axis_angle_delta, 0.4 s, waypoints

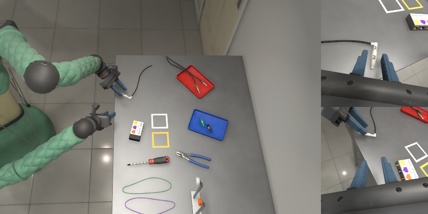R 625 449 98, -24 77 -60, 76 53 37, 30. L 521 593 35, 71 29 -64, 38 -92 0, 30. Camera 1290 105 1505, -34 35 -87, 62 78 7

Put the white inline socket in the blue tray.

right position: 0.0 0.0 0.0
left position: 0.5 0.2 -2.0
